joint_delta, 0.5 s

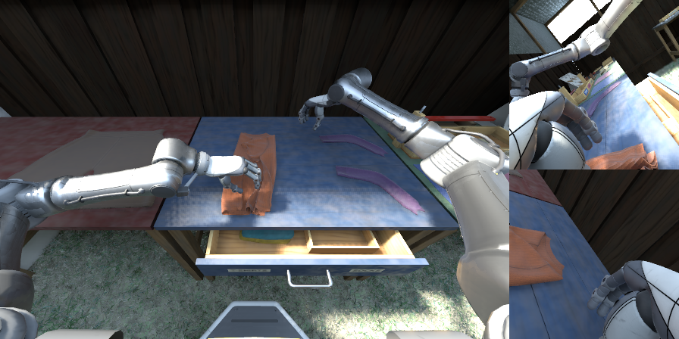R joints 66 51 -49 82 75 -62 5, 805 -236 914, 4 3 -100, 82 57 6, 49, tips 13 18 134, 25 83 135, 6 84 135, -11 84 131. L joints 49 60 -56 139 68 -34 6, 474 23 883, 7 -41 -91, -16 89 -42, 40, tips 14 -23 134, 25 -78 135, 7 -79 135, -11 -79 131. Torso joints 602. Base. Head 0 45. Camera 137 0 1303, 70 0 -71, 0 -100 0

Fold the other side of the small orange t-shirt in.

R500500500501500500500501t500500500r500500500 L624440454475545366532500t500500500i500500500m500500500 B500500500 E499500
